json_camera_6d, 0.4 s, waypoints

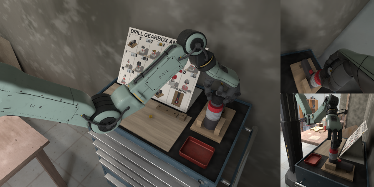R 288 12 755, 5 75 66, 99 5 -13, 34, tips 20 29 149, 31 82 150, 8 82 150, -13 49 69. Base. Camera 711, -5 -74 -67
{"arm": {"position": [0.288, 0.012, 0.755], "rotation": [0.134, -0.665, 0.735, 0.990, 0.050, -0.135], "gripper": 0.034, "thumb": [0.020, 0.029, 0.149], "index": [0.031, 0.082, 0.150], "middle": [0.008, 0.082, 0.150], "ring": [-0.013, 0.049, 0.069]}, "base": [0.000, 0.000, 0.000]}

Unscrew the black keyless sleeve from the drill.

{"arm": {"position": [0.289, 0.012, 0.755], "rotation": [-0.493, -0.565, 0.661, 0.868, -0.363, 0.337], "gripper": 0.019, "thumb": [0.019, 0.044, 0.146], "index": [0.030, 0.075, 0.148], "middle": [0.008, 0.073, 0.147], "ring": [-0.014, 0.051, 0.067]}, "base": [0.001, 0.000, 0.000]}
